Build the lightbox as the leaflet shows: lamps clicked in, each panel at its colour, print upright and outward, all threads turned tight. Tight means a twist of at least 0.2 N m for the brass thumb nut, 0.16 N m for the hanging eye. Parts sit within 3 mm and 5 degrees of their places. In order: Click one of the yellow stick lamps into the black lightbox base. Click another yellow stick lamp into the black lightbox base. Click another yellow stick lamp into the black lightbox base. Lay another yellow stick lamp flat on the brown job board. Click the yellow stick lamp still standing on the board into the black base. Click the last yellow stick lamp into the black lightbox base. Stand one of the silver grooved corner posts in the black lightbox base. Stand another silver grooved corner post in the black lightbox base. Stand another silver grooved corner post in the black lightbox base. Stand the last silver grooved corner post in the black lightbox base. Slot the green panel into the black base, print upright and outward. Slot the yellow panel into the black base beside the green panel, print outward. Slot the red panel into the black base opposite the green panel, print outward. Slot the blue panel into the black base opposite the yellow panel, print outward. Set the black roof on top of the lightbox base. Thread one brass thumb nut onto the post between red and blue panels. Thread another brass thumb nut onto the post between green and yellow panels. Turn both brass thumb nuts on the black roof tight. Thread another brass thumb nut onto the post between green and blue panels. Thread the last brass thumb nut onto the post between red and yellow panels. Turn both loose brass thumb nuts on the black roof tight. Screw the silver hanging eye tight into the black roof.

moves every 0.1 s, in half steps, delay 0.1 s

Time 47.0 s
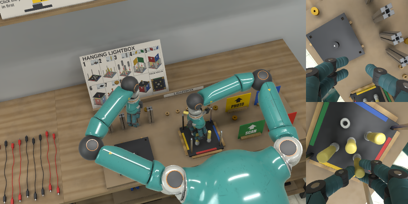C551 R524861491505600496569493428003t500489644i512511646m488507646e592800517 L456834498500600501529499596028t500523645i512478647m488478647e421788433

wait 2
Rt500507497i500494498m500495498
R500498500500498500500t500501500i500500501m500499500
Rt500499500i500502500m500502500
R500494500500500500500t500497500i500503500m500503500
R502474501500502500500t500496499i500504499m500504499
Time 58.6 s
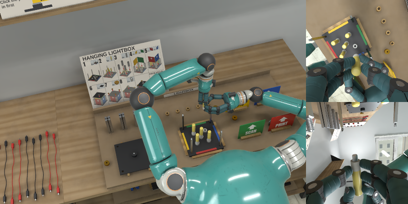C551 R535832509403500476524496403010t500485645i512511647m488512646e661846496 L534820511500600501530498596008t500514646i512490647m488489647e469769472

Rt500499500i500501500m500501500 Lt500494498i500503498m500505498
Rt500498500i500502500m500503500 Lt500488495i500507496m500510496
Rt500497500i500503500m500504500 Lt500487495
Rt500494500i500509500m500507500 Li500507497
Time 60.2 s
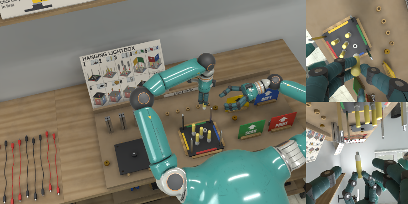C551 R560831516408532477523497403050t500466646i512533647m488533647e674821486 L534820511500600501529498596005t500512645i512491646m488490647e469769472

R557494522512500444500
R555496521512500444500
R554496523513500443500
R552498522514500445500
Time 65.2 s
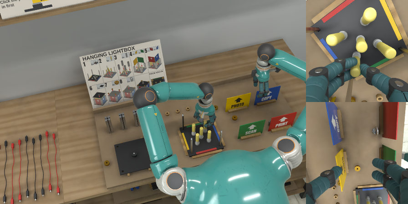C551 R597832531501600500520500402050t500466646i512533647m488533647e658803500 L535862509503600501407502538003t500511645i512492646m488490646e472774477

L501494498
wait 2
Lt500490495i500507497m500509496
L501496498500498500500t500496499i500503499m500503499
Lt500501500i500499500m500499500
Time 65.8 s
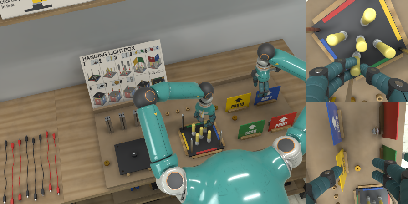C551 R597831531501600500520500402050t500466646i512533647m488533647e658802500 L535861509503600501407502538004t500512645i512492646m488490647e472774477

L500492500500502500500t500502500i500498500m500498500
L496470500t500503500i500497500m500497500
L486448503500506500500t500504499i500496499m500496499
L455438513499518502500t500512500i500485500m500487499
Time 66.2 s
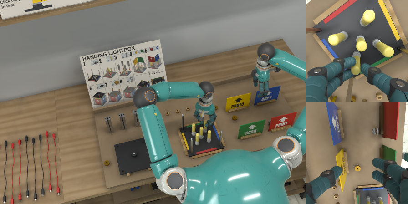C551 R597831531501600500520500402050t500466646i512533647m488533647e658802500 L535857509503600501408502538010t500515645i512489646m488486647e470772475

L422436525499532502500t500519500i500478500m500480499
L398444530502540501500t500515500m500483500
L393456531502544501500i500489500m500490500
L387474533499548502500t500503500e439518470
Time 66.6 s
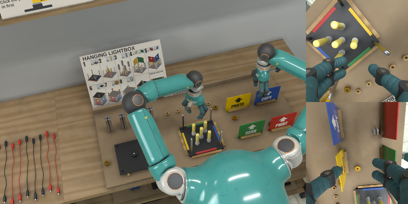C551 R597832531501600500520500402050t500466646i512533647m488533647e658803500 L517844514502600501420501559045t500532645i512470646m488469646e455773468

L383492535499548502500
L383506535501548503500
L383514535501550503500
L386520534501548503500
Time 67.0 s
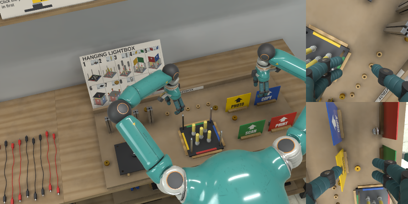C551 R597831531501600500520500402050t500466646i512533647m488533647e658803500 L492843522501600501445500584048t500533645i512468646m488468646e443780463

L392520533501546503500
L415516526501536503500e478518489
L440510518502526501500
L469504509500514500500
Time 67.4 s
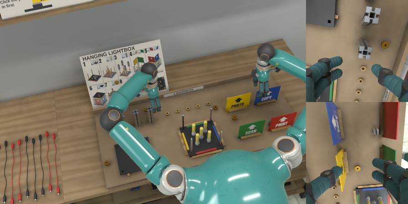C551 R597831531501600500520500402050t500466646i512533647m488533647e658802500 L471846528500600501472499596048t500533645i512468646m488468646e438785461

hold
hold
hold
hold
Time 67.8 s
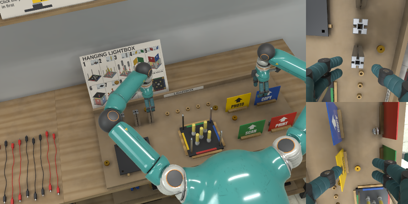C551 R597832531501600500520500402050t500466646i512533647m488533647e658803500 L469847529500600500476500597048t500533645i512468646m488468646e437786461

L502514501502500501500t500496500i500504500m500504500
L503528502502502501500t500495500m500505500
L502534501i500505500
L501530503t500495500i500504500m500505500
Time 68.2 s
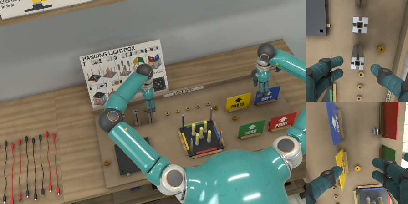C551 R597832531501600500520500402050t500466646i512533647m488533647e658803500 L469851529500600501477499597042t500530645i512471646m488471646e437787461

L502528501t500495500i500504500m500505500
L500524500t500495500i500504500
L500514500t500495500i500504500m500505500
Lt500495500i500504500m500504500
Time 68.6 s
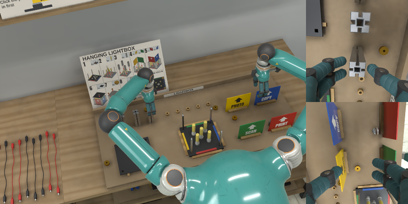C551 R597832531501600500520500402050t500466646i512533647m488533647e658803500 L469856530500600501477499597032t500524645i512475646m488476646e437789462

Lt500495500i500504500m500504500
Lt500495500i500504500m500504500
Lt500498500i500504500m500504500
Lt500501500i500501500m500499500
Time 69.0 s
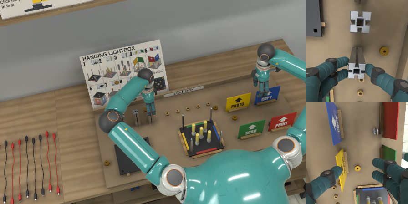C551 R597832531501600500520500402050t500466646i512533647m488533647e658802500 L469856530500600501477499597023t500520646i512480646m488480647e437789462

Lt500494498i500503499m500504499
L500496500t500487496i500507498m500508498
L503476499t500483493i500510496m500512496
L512452496t500485494
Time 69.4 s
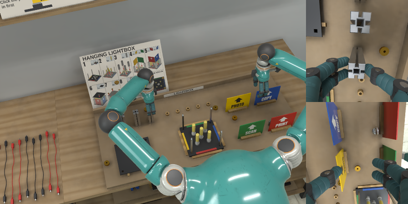C551 R597832531501600500520500402050t500466646i512533647m488533647e658803500 L469854529500600501477499597021t500518645i512480646m488480647e437788462

L537434485t500485494i500512496m500513495
L564426475e520460493
L576424471e528454496
L580424468m500513496
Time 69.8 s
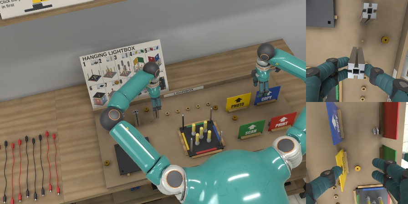C551 R597832531501600500520500402050t500466646i512533647m488533647e658803500 L481840525500600502477498597020t500518645i512480646m488480646e441781461

L581420467500500500500
L580422468
L580434468
L580448468500500500500
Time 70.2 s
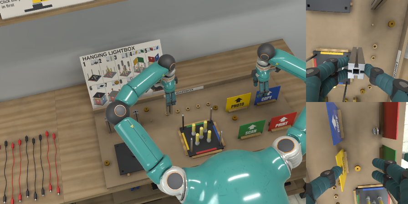C551 R597831531501600500520500402050t500466646i512533647m488533647e658803500 L498824518500600502477498597021t500518645i512480646m488480647e448772461

L567472475
L549492480e518498513
L525502489e504508512
L507502497
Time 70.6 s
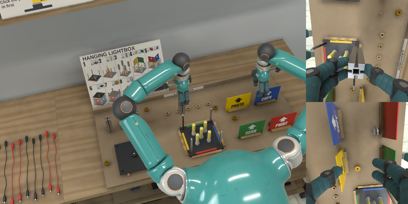C551 R597832531501600500520500402050t500466646i512533647m488533647e658803500 L509820513499600502477498597021t500518645i512480646m488480647e453771464

hold
hold
L501500503498498499500
L500502504495498497500
L499510502
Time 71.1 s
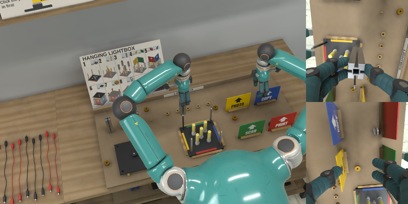C551 R597832531501600500520500402050t500466646i512533647m488533647e658803500 L509820513500600501476499597021t500518645i512480646m488480647e453771464

L500516500
L500518500
L500518500
L500520500
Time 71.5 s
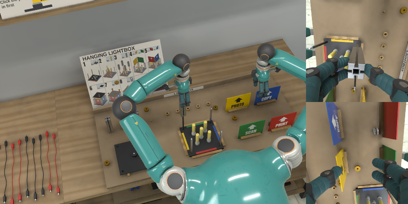C551 R597832531501600500520500402050t500466646i512533647m488533647e658803500 L509824513501600499476501597021t500518645i512480646m488480647e452773465

L500520500
L500512500
hold
hold
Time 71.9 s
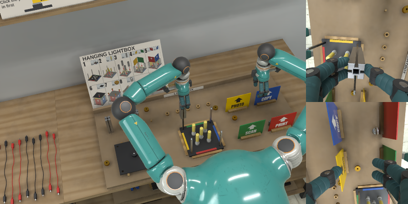C551 R597832531501600500520500402050t500466646i512533647m488533647e658803500 L509827513501600499476501597021t500518645i512480646m488480647e452774465

L500520500
L500542500499500497500
L498558499
L498562499
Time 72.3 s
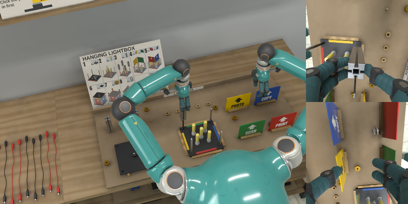C551 R597832531501600500520500402050t500466646i512533647m488533647e658803500 L509833513502600499476501597021t500518645i512480646m488480647e450777467

L500566500
L502564501e497518510
L500556500
L500544500
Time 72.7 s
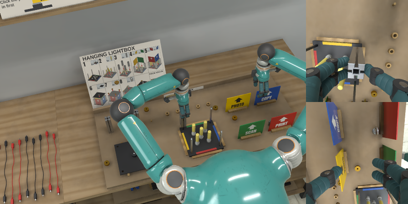C551 R597832531501600500520500402050t500466646i512533647m488533647e658803500 L509847514502600499476501597021t500518645i512480646m488480647e449781469

L500532500
L501520498
L500510500
hold
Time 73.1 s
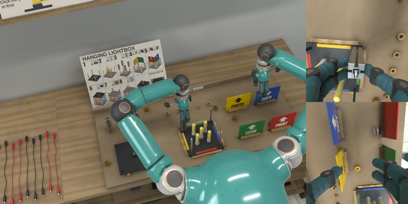C551 R597831531501600500520500402050t500466646i512533647m488533647e658803500 L509853513502600499476501597020t500518645i512480646m488480647e448783470

hold
Lt500493498i500506499m500507498
Lt500501500i500501500m500501500
Lt500502500i500499500m500498500
L498500499t500503500i500497500m500497500
L498482499t500503500i500496500m500496500
L495458501t500509500i500492500m500492500
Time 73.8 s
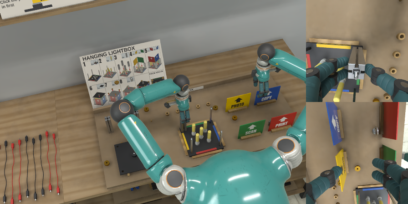C551 R597832531501600500520500402050t500466646i512533647m488533647e658803500 L509853513502600499476501597026t500521645i512478646m488478647e448783469

L471444506t500512500i500490500m500490500
L443448510
L415472517
L400496519501500503500e458510465
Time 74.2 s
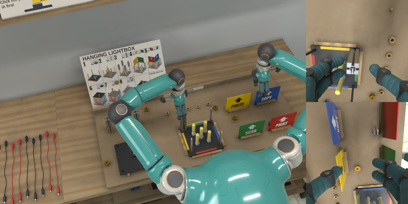C551 R597831531501600500520500402050t500466646i512533647m488533647e658803500 L501842515502600500476501597046t500532645i512469646m488469647e443782464

L393510520e458516465
L393510520e461518467
L394512521e466520471
L394512521502502501500e472518476
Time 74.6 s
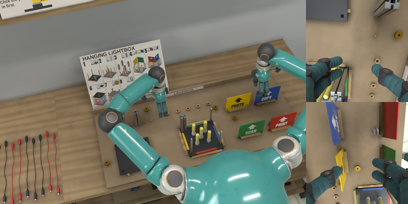C551 R597832531501600500520500402050t500466646i512533647m488533647e658803500 L480844519501600500476501597049t500533645i512468646m488468647e436784458

L397510520
L405508518
L426508514501500503500
L450506510
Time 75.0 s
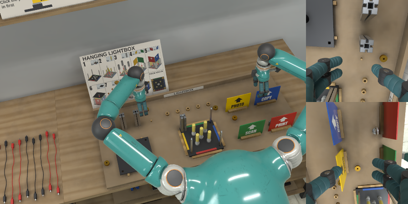C551 R597831531501600500520500402050t500466646i512533647m488533647e658803500 L456846524501600500477500597049t500533645i512468646m488467647e430789453

L474502505
L492500502
hold
hold
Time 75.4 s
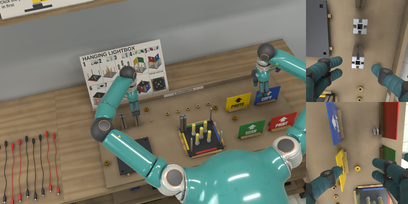C551 R597832531501600500520500402050t500466646i512533647m488533647e658803500 L451847525500600500477500597049t500533645i512468646m488467647e430790453

L503512502502500501500t500496500i500504500m500504500
L505526503t500495500i500505500m500505500
L503534502t500495500m500505500
L502532501t500495500i500505500m500505500
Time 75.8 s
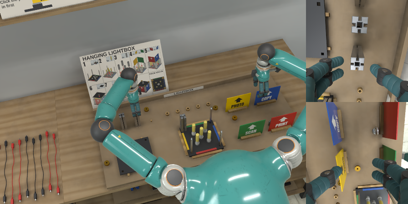C551 R597832531501600500520500402050t500466646i512533647m488533647e658803500 L452851526500600501477499597041t500529646i512472646m488471647e429791454

L500528500t500495500i500505500m500505500
L500522500t500495500i500505500m500505500
L500514500t500495500i500505500m500505500
Lt500495500i500505500m500505500
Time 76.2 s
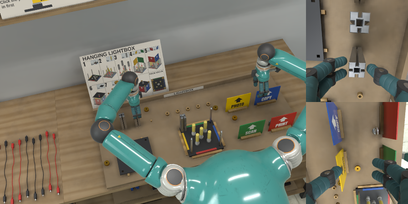C551 R597832531501600500520500402050t500466646i512533647m488533647e658803500 L452856526500600501477499597030t500524645i512477646m488477647e429793454

Lt500495500i500505500m500505500
Lt500495500i500505500m500505500
Lt500499500i500505500m500506500
Lt500496499i500502499m500503499
L500496500500498500500t500490496i500506497m500507497
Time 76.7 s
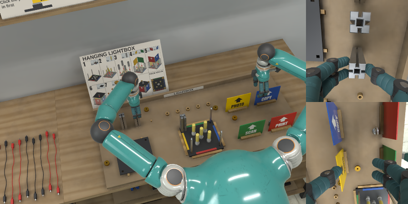C551 R597831531501600500520500402050t500466646i512533647m488533647e658803500 L452856526500600501477499597023t500521646i512481647m488481647e429793454

L507478497t500484493i500509496m500510495
L516456489t500484493i500510496e505476491
L546446467i500511497m500512496
L575446449
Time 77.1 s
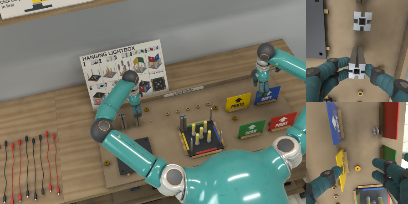C551 R597832531501600500520500402050t500466646i512533647m488533647e658803500 L455850524500600501476499597021t500519645i512481646m488481646e429789452

L591448438t500486495
L593450434i500512496
L593450434500500500500
L593450434
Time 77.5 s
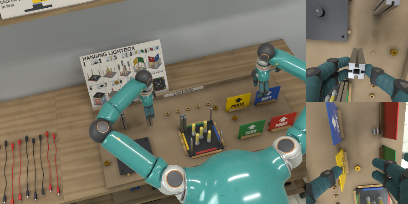C551 R597832531501600500520500402050t500466646i512533647m488533647e658803500 L474839510499600502476498597021t500519645i512481646m488481646e430783448

L593450434e523460497
L593450434e528460503
L595450435e528470515
L594452437e533474522
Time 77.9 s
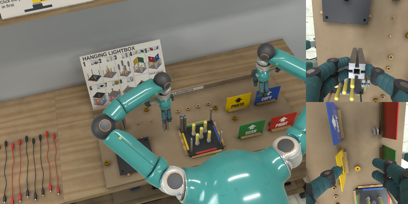C551 R597832531501600500520499402050t500466646i512533647m488533647e658803500 L493829496499600502476498597021t500519645i512481646m488481646e436776449

L591456438500500500500e537474527
L587462440e542474527
L568478452e536484526
L549494464e526496527
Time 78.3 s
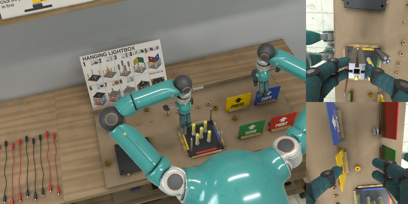C551 R597832531501600500520500402050t500466646i512533647m488533647e658803500 L512820482499600503476497597021t500519645i512481646m488481646e444770455

L525500482e513502517
L508500495
hold
hold
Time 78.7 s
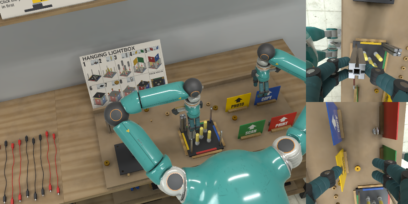C551 R597832531501600500520500402050t500466646i512533647m488533647e658803500 L517820479499600502476497597021t500519645i512481646m488481646e446771457

L502502501497502498500
L503506502494502499500
L501510503
L499514502
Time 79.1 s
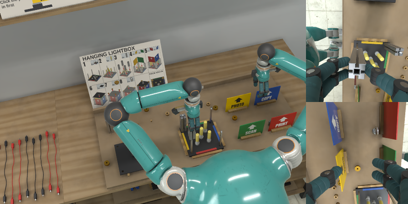C551 R597832531501600500520500402050t500466646i512533647m488533647e658803500 L517821479500600500477500597021t500519645i512481646m488481646e446771458

L500518500
L501520498498500499500
L500520500
L499518502500500500500
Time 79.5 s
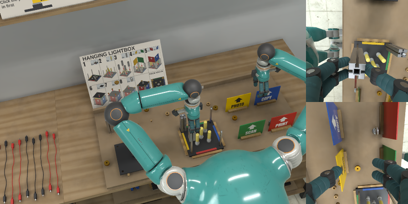C551 R597832531501600500520500402050t500466646i512533647m488533647e658803500 L517825479500600499477501597021t500519645i512481646m488481646e445773459

L500512500
hold
hold
hold
